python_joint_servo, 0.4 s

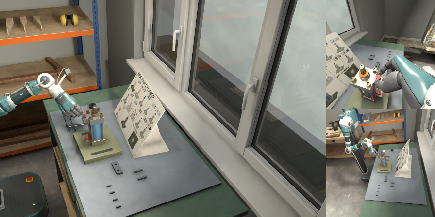R joints -14 13 7 127 -26 -79 99, 432 -350 1009, 61 -4 -79, 1 -100 5, 4, tips 16 33 124, 16 61 126, 6 45 66, -10 42 59, -21 41 54. Torso joints 866. Base. Camera 176 -1648 1920, 39 74 -56, 90 -43 6
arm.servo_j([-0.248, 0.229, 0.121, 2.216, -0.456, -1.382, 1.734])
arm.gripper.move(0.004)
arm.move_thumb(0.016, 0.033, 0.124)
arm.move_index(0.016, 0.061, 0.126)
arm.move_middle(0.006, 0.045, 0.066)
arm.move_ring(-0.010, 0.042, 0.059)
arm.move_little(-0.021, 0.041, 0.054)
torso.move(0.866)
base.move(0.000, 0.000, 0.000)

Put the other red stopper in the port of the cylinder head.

arm.servo_j([-0.256, 0.224, 0.121, 2.199, -0.463, -1.358, 1.745])
arm.gripper.move(0.000)
arm.move_thumb(0.017, 0.039, 0.123)
arm.move_index(0.017, 0.055, 0.124)
arm.move_little(-0.022, 0.041, 0.053)
